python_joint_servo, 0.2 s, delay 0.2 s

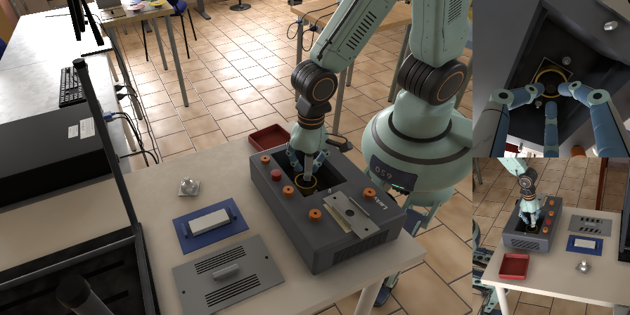R joints 17 4 127 6 38 -1, 326 -104 89, 0 0 -100, 94 -34 0, 24, tips 0 -20 147, 17 10 147, -18 10 146. Torso joints 137. Base. Camera 825 254 664, -46 -60 -65, -74 67 -9
arm.servo_j([0.301, 0.073, 2.217, 0.097, 0.659, -0.020])
arm.gripper.move(0.024)
arm.move_thumb(0.000, -0.020, 0.147)
arm.move_index(0.017, 0.010, 0.147)
arm.move_middle(-0.018, 0.010, 0.146)
torso.move(0.137)
base.move(0.000, 0.000, 0.000)

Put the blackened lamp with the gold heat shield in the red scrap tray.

arm.servo_j([0.298, 0.117, 2.232, 0.105, 0.599, -0.027])
arm.move_index(0.018, 0.011, 0.147)
arm.move_middle(-0.018, 0.010, 0.147)
